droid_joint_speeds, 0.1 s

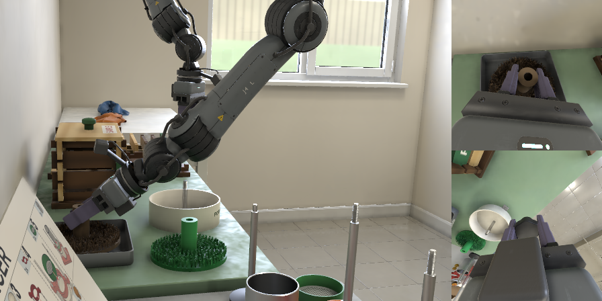R joints 67 35 -141 117 -33 -42 -166, 181 -212 1013, 0 0 -100, -60 -80 0, 42. L joints -1 -9 5 49 -13 3 159, 467 118 889, 77 -23 -59, -29 -96 0, 35. Torso joints 771. Base. Camera 450 1147 1231, -26 -95 -20, -97 26 4

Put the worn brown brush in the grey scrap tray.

[0.00, 0.00, 0.00, 0.00, 0.00, 0.00, 0.00, 0.66, 0.20, 0.04, 0.02, -0.46, -0.01, 0.29, -0.03, 0.36, 0.000, 0.000, 0.000, 0.00]
